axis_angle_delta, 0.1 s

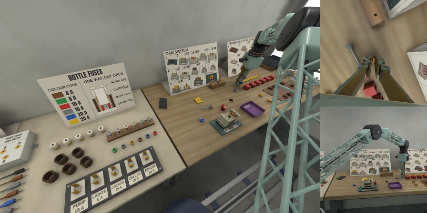R 1056 -93 25, 0 0 -100, 98 19 0, 9. Base. Camera 55 238 602, 65 24 -72, 35 -94 0

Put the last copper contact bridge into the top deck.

position: -0.3 0.0 0.5; gripper: 0.6
base: 0.0 0.0 0.0
